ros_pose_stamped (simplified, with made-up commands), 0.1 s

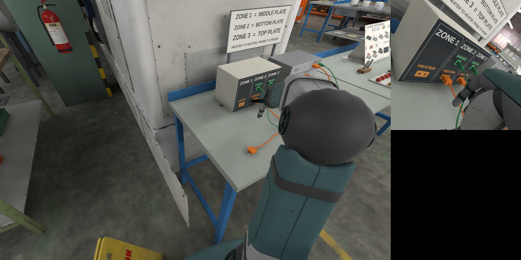R 567 -301 111, 23 -8 -97, 78 -58 23, 28, tips 16 17 124, 15 76 125, 7 43 74. Base. Head -15 42. Camera 21 151 575, 72 -19 -67, -26 -97 0
pose: {position: {x: 0.5671, y: -0.3009, z: 0.1113}, orientation: {x: 0.885, y: 0.449, z: 0.085, w: 0.089}}
gripper: {position: 0.0277}
thumb: {thumb_x: 0.0156, thumb_y: 0.0168, thumb_z: 0.1243}
index: {index_x: 0.0154, index_y: 0.0759, index_z: 0.1251}
middle: {middle_x: 0.0065, middle_y: 0.0433, middle_z: 0.0744}
base: {forward: 0.0000, left: 0.0000, turn_left: 0.000}
head: {pan: -0.263, tilt: 0.733}

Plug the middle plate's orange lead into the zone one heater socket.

pose: {position: {x: 0.5275, y: -0.2661, z: 0.0940}, orientation: {x: 0.819, y: 0.557, z: -0.003, w: 0.136}}
gripper: {position: 0.0281}
thumb: {thumb_x: 0.0156, thumb_y: 0.0170, thumb_z: 0.1244}
index: {index_x: 0.0153, index_y: 0.0764, index_z: 0.1250}
middle: {middle_x: 0.0065, middle_y: 0.0433, middle_z: 0.0746}
head: {pan: -0.262, tilt: 0.730}
